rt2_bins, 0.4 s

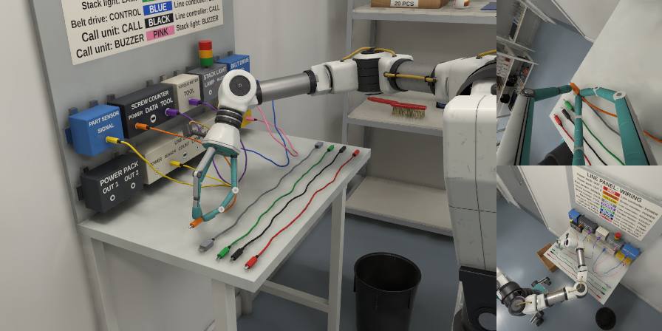R 573 80 59, -9 61 -79, 11 -78 -62, 14, tips 0 -24 199, 7 4 197, -7 3 197. Base. Camera -56 759 584, 54 -73 -41, -81 -58 -4

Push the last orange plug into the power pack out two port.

0 121 120 140 129 128 69 242 128 128 128 128 128 128 129 127 127 128 128 128
